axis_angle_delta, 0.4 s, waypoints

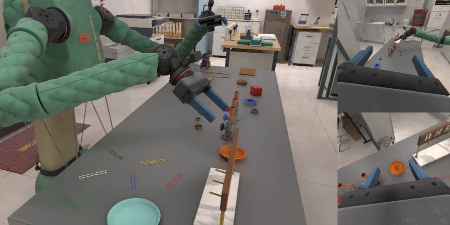R 877 -524 120, 80 -21 -56, -25 -97 0, 80. L 749 102 294, 29 -96 -7, -94 -27 -21, 110. Camera 950 -1197 387, -27 88 -38, 95 30 2

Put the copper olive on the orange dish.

right position: 0.0 0.0 0.2
left position: 0.0 0.0 0.0; rotation: -0.41 -0.87 0.26 0.1
